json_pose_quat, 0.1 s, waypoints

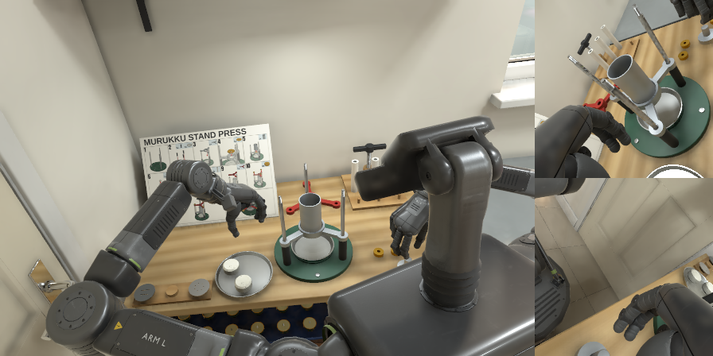R 326 -207 86, 0 0 -100, -18 98 0, 32, tips 15 23 124, 23 70 125, 6 70 125, -10 40 66, -22 39 60. L 486 156 195, 0 0 -100, -36 93 0, 58, tips 15 -11 124, 24 -83 125, 6 -84 125, -10 -41 66, -22 -39 60. Base. Camera -173 287 794, 78 -23 -58, -36 -93 -11
{"right": {"position": [0.326, -0.207, 0.086], "rotation": [0.001, 0.089, -0.996, -0.001], "gripper": 0.032, "thumb": [0.015, 0.023, 0.124], "index": [0.023, 0.070, 0.125], "middle": [0.006, 0.070, 0.125], "ring": [-0.010, 0.040, 0.066], "little": [-0.022, 0.039, 0.060]}, "left": {"position": [0.486, 0.156, 0.195], "rotation": [0.002, -0.181, 0.984, -0.001], "gripper": 0.058, "thumb": [0.015, -0.011, 0.124], "index": [0.024, -0.083, 0.125], "middle": [0.006, -0.084, 0.125], "ring": [-0.010, -0.041, 0.066], "little": [-0.022, -0.039, 0.060]}, "base": [0.000, 0.000, 0.000]}

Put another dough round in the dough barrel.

{"right": {"middle": [0.006, 0.069, 0.125], "ring": [-0.010, 0.041, 0.066], "little": [-0.021, 0.039, 0.059]}, "left": {"position": [0.479, 0.172, 0.173], "rotation": [0.001, -0.129, 0.992, 0.000], "thumb": [0.015, -0.010, 0.124], "little": [-0.021, -0.039, 0.060]}, "base": [0.000, -0.001, 0.000]}
